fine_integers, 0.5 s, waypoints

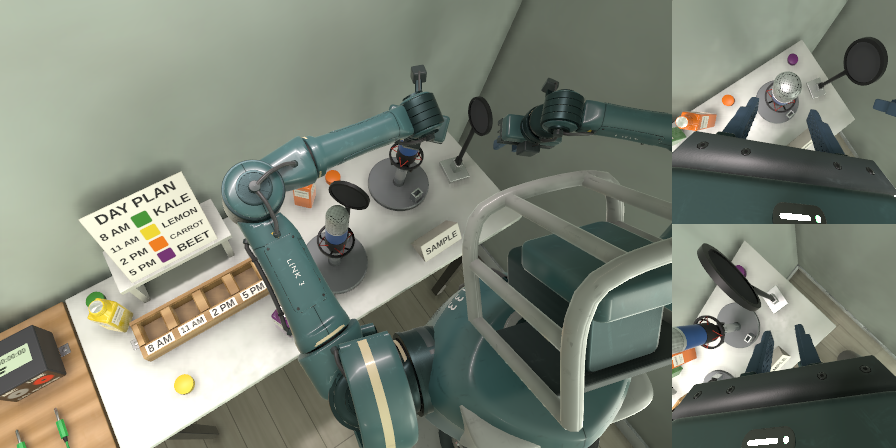R 451 -247 244, 35 -4 -94, -34 -94 -8, 31. L 508 -39 294, 45 -27 -85, -51 -86 0, 68. Base. Camera 3 292 1040, 41 -14 -90, -28 -96 2
45128,-24665,24408,-30242,5472,-5512,3095,50768,-3927,29353,27824,-7660,7902,6810,0,0,0

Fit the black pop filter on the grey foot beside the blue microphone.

51018,-22983,30998,-31329,1362,-1554,3095,40737,1222,30096,27912,-7660,7791,6810,-43,12,4
